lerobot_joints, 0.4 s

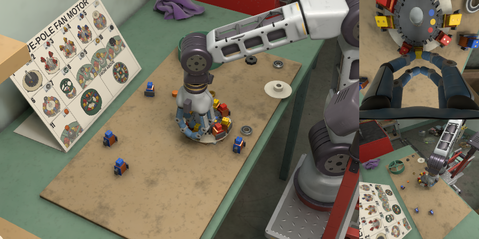R joints -28 -2 113 1 68 -153, 660 188 73, 0 2 -100, -100 -1 0, 9, tips 18 -13 146, 18 12 147, -18 8 144, -18 -4 144. Torso joints 138. Base. Camera 240 1013 1005, 35 -63 -70, -88 -48 -1
{"j1.pos": -28.0, "j2.pos": -1.9, "j3.pos": 113.2, "j4.pos": 0.9, "j5.pos": 67.9, "j6.pos": -152.8, "grip.pos": 7, "thumb_x.pos": 18.5, "thumb_y.pos": -13.0, "thumb_z.pos": 146.3, "index_x.pos": 18.4, "index_y.pos": 11.7, "index_z.pos": 146.6, "middle_x.pos": -18.4, "middle_y.pos": 8.1, "middle_z.pos": 144.2, "ring_x.pos": -18.4, "ring_y.pos": -3.6, "ring_z.pos": 144.0, "t1.pos": 138.2, "forward.pos": 0.0, "left.pos": 0.0, "turn_left.pos": 0.0}

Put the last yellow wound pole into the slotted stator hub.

{"j1.pos": -28.2, "j2.pos": -1.8, "j3.pos": 111.2, "j4.pos": 1.2, "j5.pos": 69.9, "j6.pos": -152.4, "grip.pos": 9, "thumb_x.pos": 18.5, "thumb_y.pos": -14.0, "thumb_z.pos": 146.3, "index_x.pos": 18.4, "index_y.pos": 12.9, "index_z.pos": 146.7, "middle_x.pos": -18.4, "middle_y.pos": 9.2, "middle_z.pos": 144.2, "ring_x.pos": -18.4, "ring_y.pos": -4.7, "ring_z.pos": 144.0, "t1.pos": 138.1, "forward.pos": 0.1, "left.pos": -0.1, "turn_left.pos": 0.0}
